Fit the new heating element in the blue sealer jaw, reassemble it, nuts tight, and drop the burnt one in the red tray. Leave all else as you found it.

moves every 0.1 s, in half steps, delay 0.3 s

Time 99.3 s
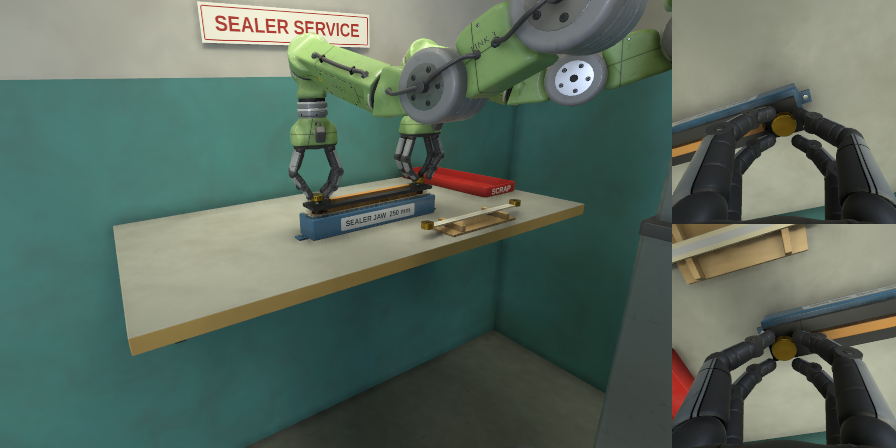C519 R547553480500600500402500479018t519483646i518517646m482517646r482483646e610501437 L487552444500600500400500492018t518517646i518483646m482483646r482517646e537503386

R501498498500610500500 L503498499500612500500
R503498499500612500500e500490500 L501498498502612501500e500496500
R504500497500612500500 L501500498502612501500e500508500
R503500499500610500500 L503498499500610500500
R500498500502610501500e500490500 L503498499500610500500e499496502
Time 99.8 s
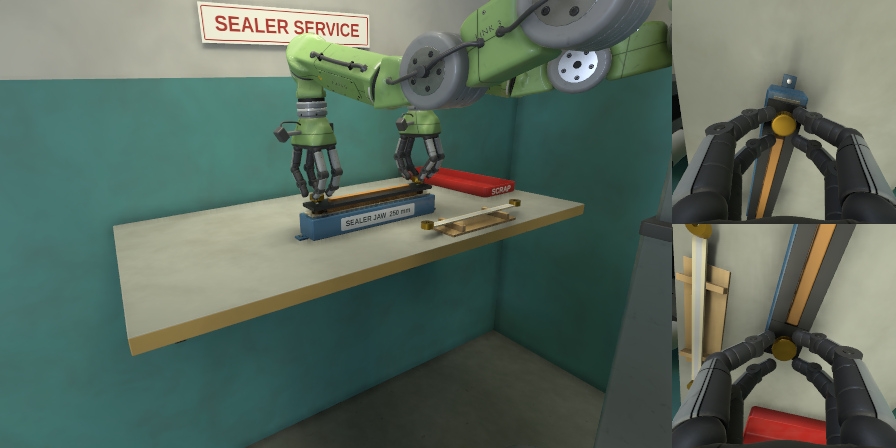C519 R547552480500600500431500572018t519483646i518517646m482517646r482483646e611496437 L487552444501600500441500581018t518517646i518483646m482483646r482517646e537499386

R503500499502612501500e500502500 L504500497500612500500e500502500
R501498498500610500500e500506500 L501498498502612501500
R501498498500608500500t500502500i500498500m500498500r500502500 L501498498502608501500t500498500i500502500m500502500r500498500e499500502
R503502499500590500500t500504500i500496500m500495500r500505500 L501504498500590500500t500496500i500504500m500504500r500496500
R504510497500566500500 L503508499500568500500t500496500m500504500
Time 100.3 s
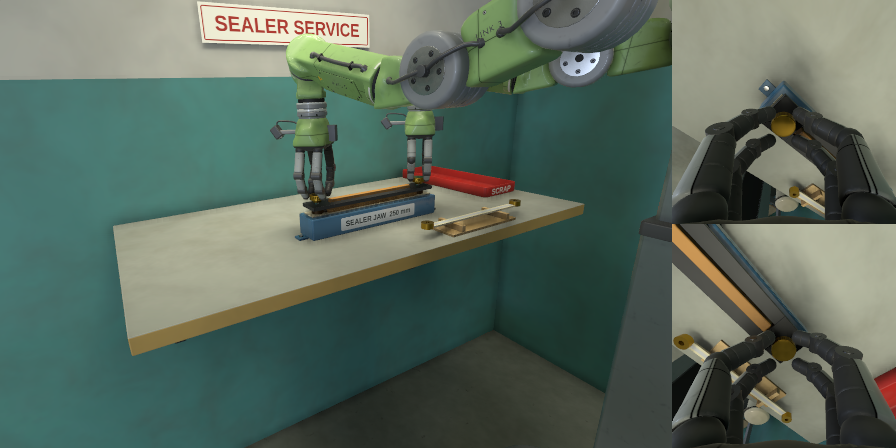C519 R547553480500600500526500597018t519483646i518517646m482517646r482483646e611494436 L487553444501600500539500592018t518517646i518483646m482483646r482517646e537499386

R503506499500536500500t500504500i500496500m500495500r500505500 L502504501500538500500t500496500i500504500m500505500r500496500
Rt500504500i500496500m500495500r500505500 Lt500496500i500504500m500505500r500496500
R503498499502502501500t500504500i500496500m500495500r500505500 Lt500496500i500504500m500505500r500496500
R501498498502496501500t500499500i500496500m500495500r500505500 L501498498502494501500t500495500i500504500m500505500r500496500
R501498498500472500500i500495500m500500499r500506500 L503498499502472501500t500495500i500499500m500506500r500501500
